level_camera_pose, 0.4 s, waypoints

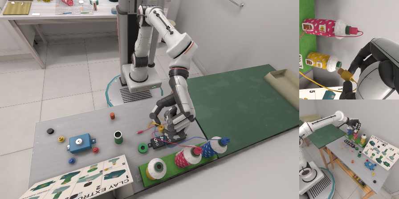R 91 438 178, -59 62 -52, 68 5 -73, 8, tips 24 45 154, 26 85 156, 9 64 89, -15 61 80, -31 60 72. Base. Camera 698, 11 81 57, 99 -13 0
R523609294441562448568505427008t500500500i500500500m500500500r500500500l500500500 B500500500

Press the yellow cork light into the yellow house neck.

R520607279439547436578521441000t501508497i502490496l501499500
